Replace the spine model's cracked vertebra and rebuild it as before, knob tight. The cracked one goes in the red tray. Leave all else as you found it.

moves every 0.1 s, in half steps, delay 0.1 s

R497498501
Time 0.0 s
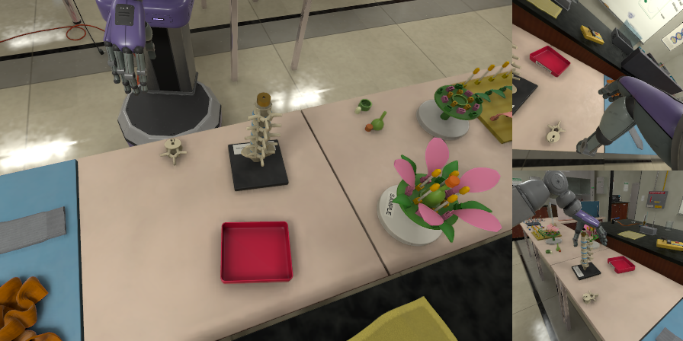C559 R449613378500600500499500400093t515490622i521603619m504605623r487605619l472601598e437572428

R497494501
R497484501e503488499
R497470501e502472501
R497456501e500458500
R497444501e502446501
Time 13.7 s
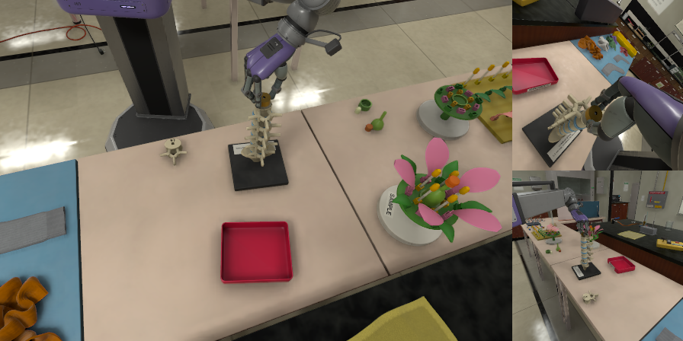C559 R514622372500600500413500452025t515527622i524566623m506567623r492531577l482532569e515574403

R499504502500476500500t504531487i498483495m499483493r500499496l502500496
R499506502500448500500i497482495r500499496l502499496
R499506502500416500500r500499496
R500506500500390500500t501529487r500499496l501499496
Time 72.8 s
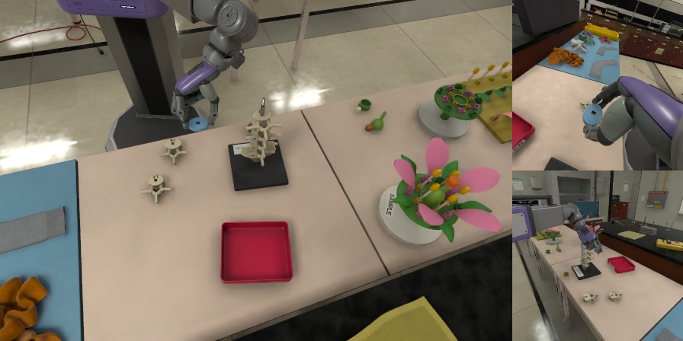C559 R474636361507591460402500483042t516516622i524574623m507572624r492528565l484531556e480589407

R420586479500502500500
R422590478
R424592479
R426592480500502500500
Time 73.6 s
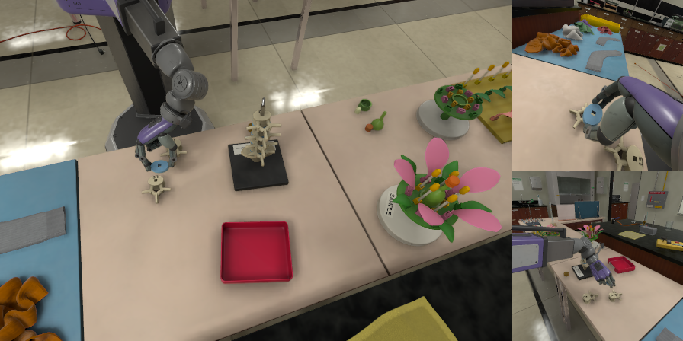C559 R446671353506591460401500484042t516516622i524574623m507572624r492528565l484531556e456618401

R472562494
R488544497
R496530500
R499514502
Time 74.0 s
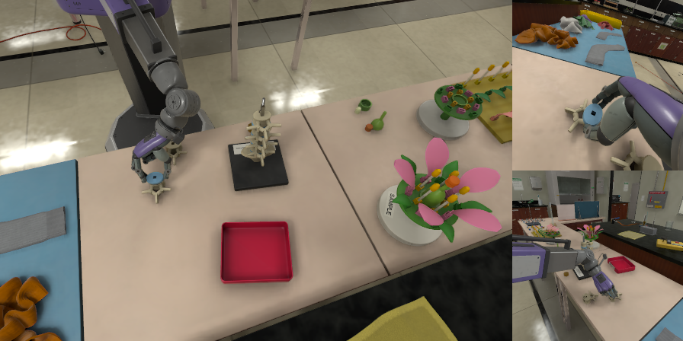C559 R441683351506591460401500485042t516516622i524574623m507572624r492528565l484531556e451629399

R499504502
hold
hold
Rt500506500i500498500m500495499r500500499
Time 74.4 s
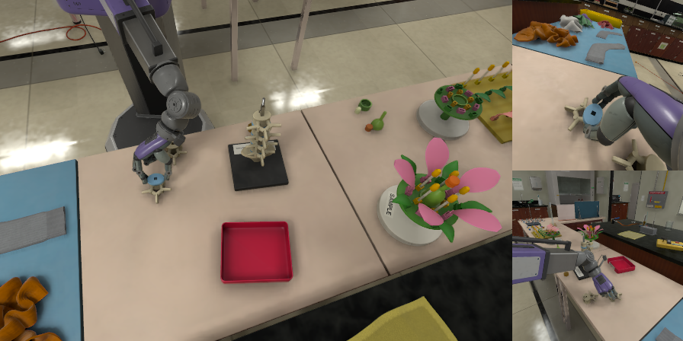C559 R441684352506591460401500485042t516516622i524574623m507572624r492528565l484531556e451631399

Rt500499500i500499500m500499500r500500501
Ri500501500m500501500r499500500
Rm500501500r500500499
Rt500500499i500502500m500501500r500500499
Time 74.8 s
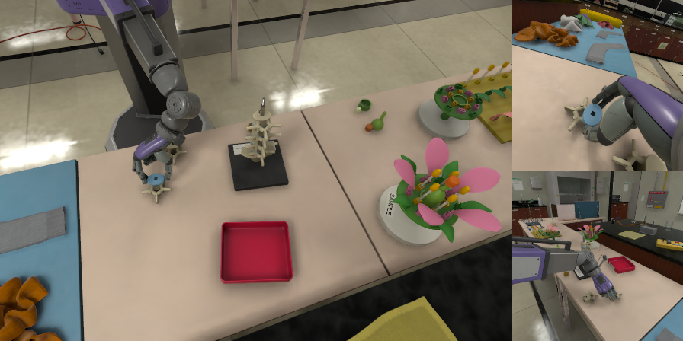C559 R441684352506591460401500485045t516515622i524575623m507574624r492528566l484531557e451631399

Rt500499500i500502500m500501500
Rt500495500i500505500m500505500r500500501
Rt499492500i500509500m500512499r500502505l500499505
Ri500509500m500512499r500501506l499500508
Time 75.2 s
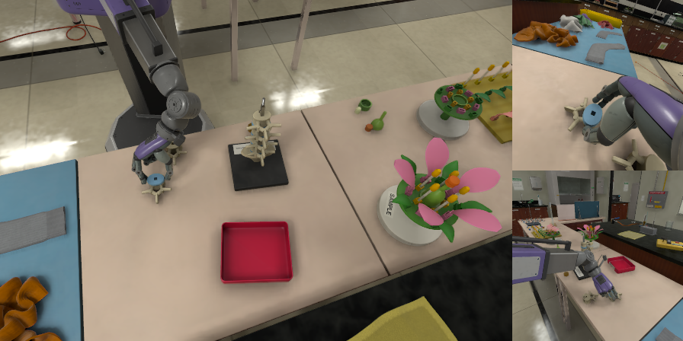C559 R441684352506591460401500485051t516512622i524578623m507577624r492528566l484531557e451631399

Rt499497500m500508499r500500505l499500506
Rt500501501m500502500r500501503l499502509
Rt500502500r500501503
R499492502
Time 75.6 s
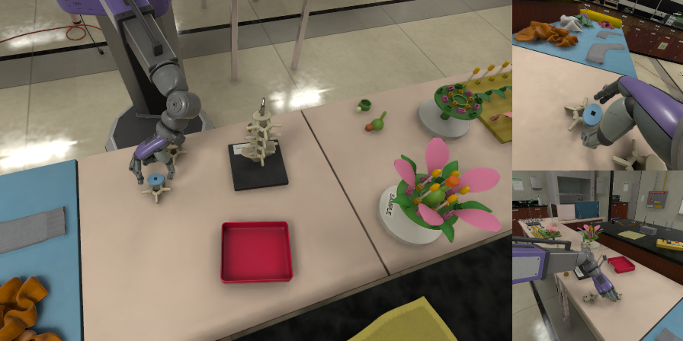C559 R441684352506591460401500485064t515507622i524586623m507587623r492529573l482531566e451631399

R499478502r499501503
R511456509l500501502
R530436522r499501502
R552424535
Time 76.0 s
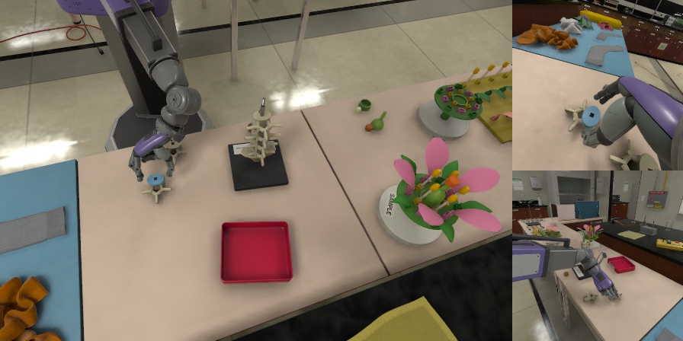C559 R443679352506591460401500485062t515509622i524586623m507586623r491531577l482532570e452628399

R569422547
R582424552
R586426557500498500500
R591430556
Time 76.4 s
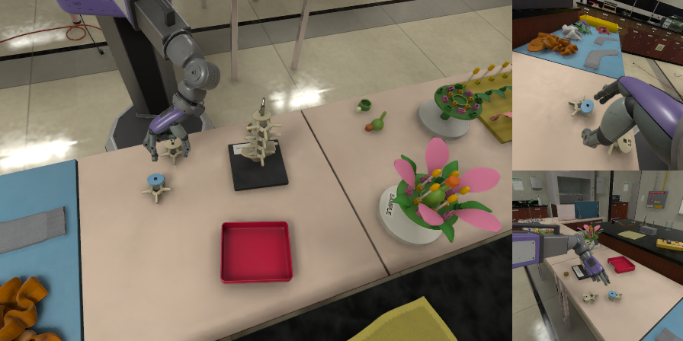C559 R456664361506591460401500485062t515509622i524586623m507586623r491531578l481532570e461616406

R591432556
R595434556501498498500
R594434554
R598434551
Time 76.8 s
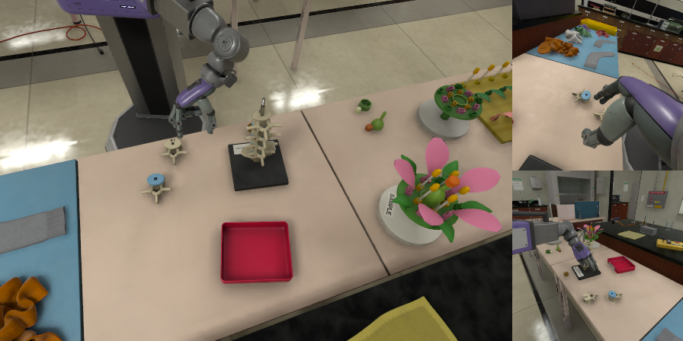C559 R473652372507591460401500484062t515509622i524586623m507586623r491531578l481532570e476605415

R598436544500498500500
R603438540
R606440533
R604450518501498498500
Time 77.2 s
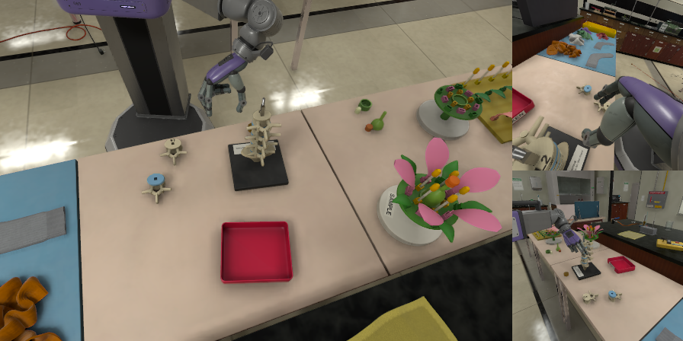C559 R493640380507591460402500483062t515509622i524586623m507586623r491531578l481532570e492595422

R599462499
R582486478
R559508461500498500500
R533522456
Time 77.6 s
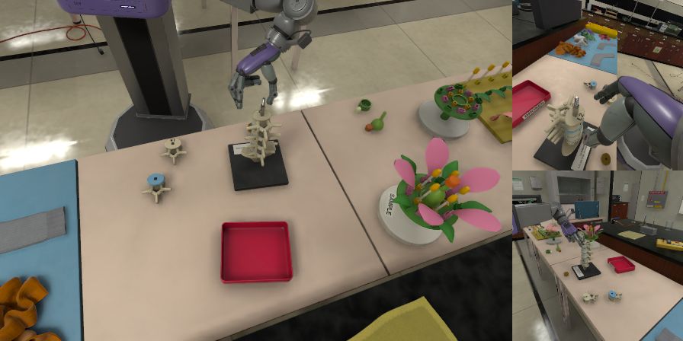C559 R511634379507591460402500482062t515509622i524586623m507586623r491531578l481532570e510589421

R514522460
R504516476
R499508488
hold
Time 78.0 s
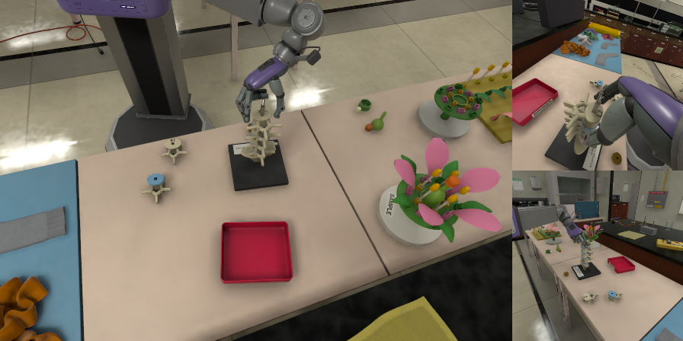C559 R514638373507592460402500481062t515509622i524586623m507586623r491531578l481532570e515593414

R497498501
hold
Ri500499500m500498500
Rt500504501i500496500m500495500
Rt500508501i500493500m500491500
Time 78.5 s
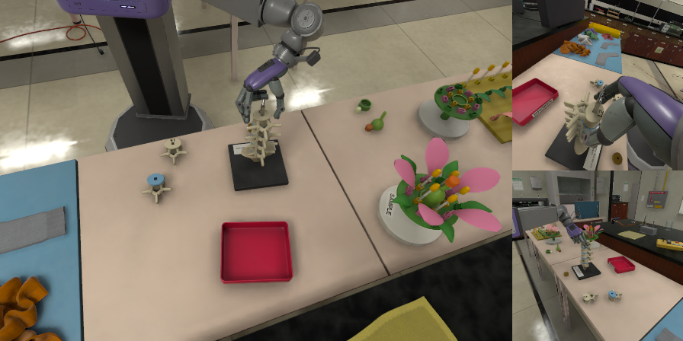C559 R514639373507591460402500481062t515509622i524586623m507586623r491531578l481532570e515593414

Rt500511500i500490500m500489500
Rt500509500i500490500m500489500
Rt500506500i500490500m500489500
Rt500501500m500494500
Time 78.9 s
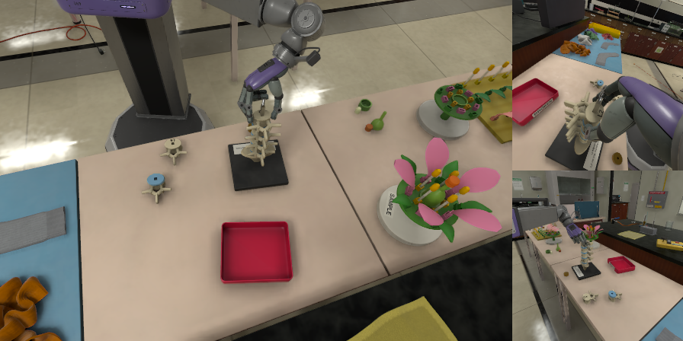C559 R514639373507591460402500481042t515518622i524576623m507574623r491531578l481532570e515593414

Rt500495499i499498500m500498499
Rt500503498i499496499m499496498r500500498l501500499
Rt501512497i499493499m499493497r500499496l501499496
R500496500t501516497i499490498m499489497l502499496
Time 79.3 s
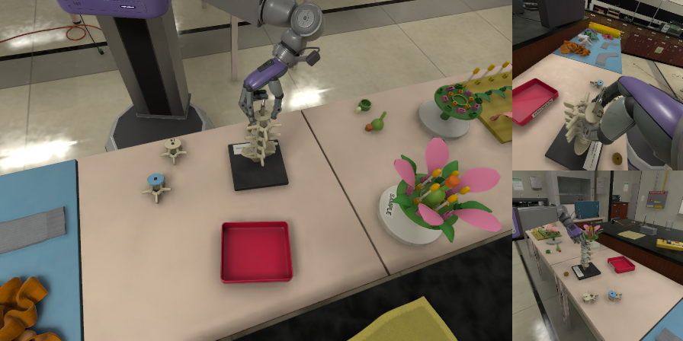C559 R514639372507591460402500481040t515516622i524572623m507571623r491531578l481532570e515593414

R499482502i499490498m500490497r500499496l502500496
R499464502t501516497i499487498m500487497r500499496l502500496
R499438502m500487496r500499496l501500496
R500418500r500499496l501499496
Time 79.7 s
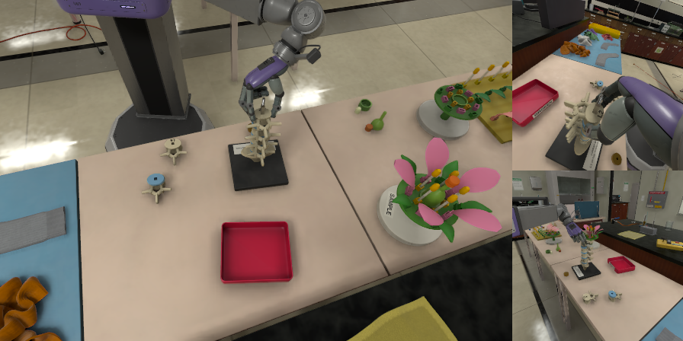C559 R514636372507591460402500481036t515519622i524570623m506570623r491530574l483532565e515591414

R500404500t502517496r500499496l501499496
R498404499r500499496l500500496
R494420493r500499496l500500497
R485446480m500489497r500500496l500500498
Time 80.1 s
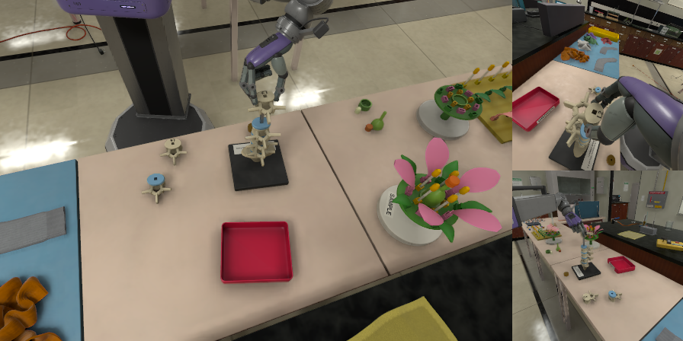C559 R514620372508592460402500481036t515518622i524569623m506569623r491529569l484531559e515577414

R469480457500498500500
R450510436500494500500t501519496i498490498r500500497
R439542426498488499500
R433564424498482499500
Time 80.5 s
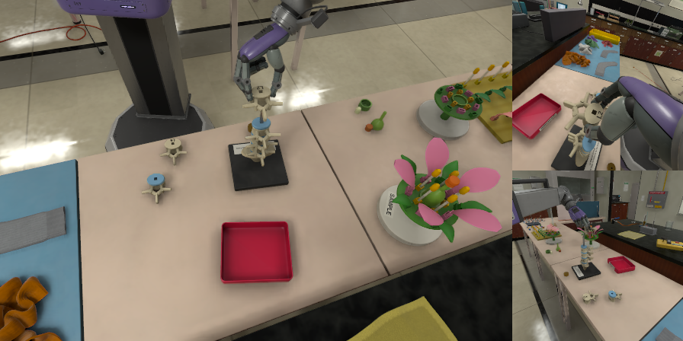C559 R509615366508592461402500480036t515517622i524568623m507568623r492528566l483531557e511573408

R434582433498478499500
R435590440500476500500
R440598449500476500500
R442602449500476500500
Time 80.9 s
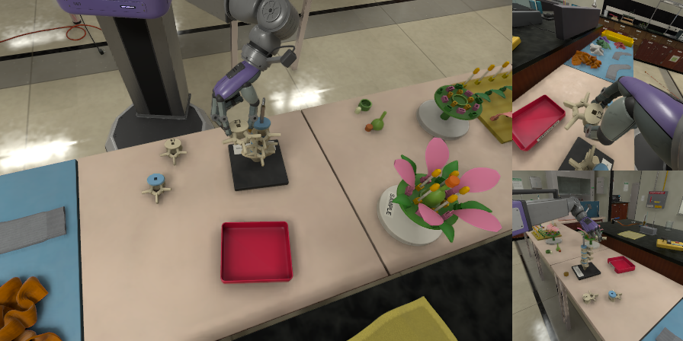C559 R498629352513591462405500467036t515517622i524568623m507568623r492528565l483531557e496585400

R444606453498476499500
R445606456498476499500
R447606456500474500500
R446606454500474500500
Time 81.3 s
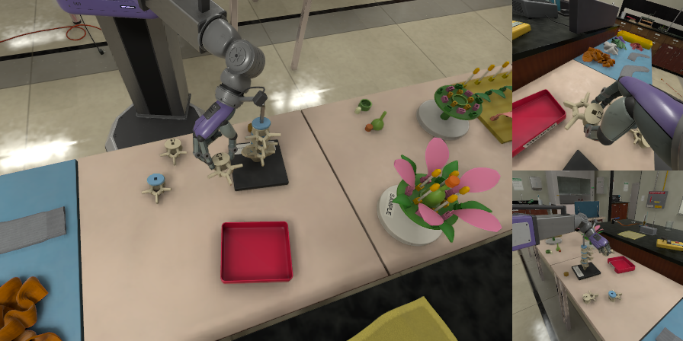C559 R488649343519591464412500453036t515517622i524568623m507568623r492528565l483531557e483602395

R447604452500476500500
R446602449500478500500
R448598446500480500500
R450592445498484499500
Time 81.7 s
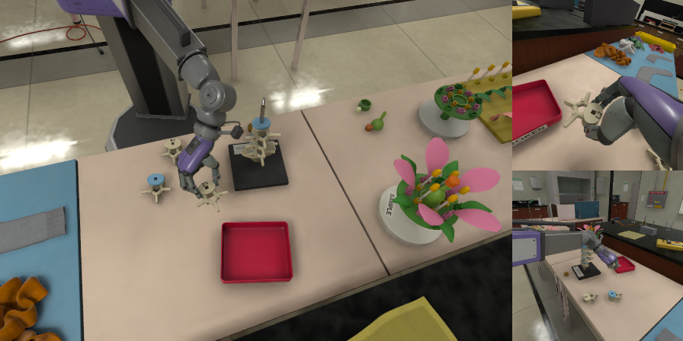C559 R478669334524592468420500440035t515518622i524568623m507567623r492528565l483531557e471618388

R460576451
R471558463
R483540479500500500500
R491528491
